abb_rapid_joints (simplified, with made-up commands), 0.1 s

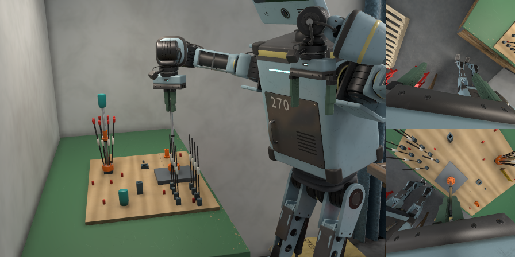R joints 116 61 -91 115 -78 98 -161, 395 -297 278, 0 1 -100, 58 -81 -1, 9. L joints 130 69 -86 120 116 -111 56, 322 333 378, 0 0 -100, 0 -100 0, 110. Torso joints 505. Base. Camera 1141 1167 625, -48 -84 -25, -86 50 -4
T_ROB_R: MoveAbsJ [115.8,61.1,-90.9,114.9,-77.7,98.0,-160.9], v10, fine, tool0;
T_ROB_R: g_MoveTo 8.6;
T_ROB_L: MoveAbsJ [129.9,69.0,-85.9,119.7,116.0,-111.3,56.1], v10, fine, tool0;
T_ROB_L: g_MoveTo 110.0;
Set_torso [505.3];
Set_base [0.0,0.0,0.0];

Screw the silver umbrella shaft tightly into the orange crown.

T_ROB_R: MoveAbsJ [115.4,61.1,-91.0,115.1,-78.3,97.6,-160.9], v20, fine, tool0;
T_ROB_R: g_MoveTo 0.0;
Set_base [-0.2,-0.1,0.0];
